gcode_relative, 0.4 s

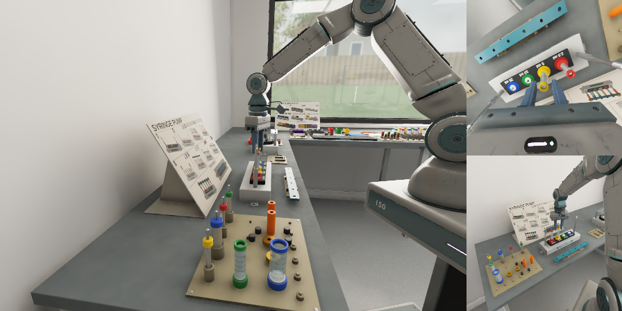R 456 -333 148, -1 1 -100, 67 75 0, 30. Camera 679 421 338, -17 -95 -26, -98 18 -1

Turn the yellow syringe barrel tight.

G91 G1 X0.0 Y0.0 Z0.0 A0.0 B0.0 C0.0 S0.1
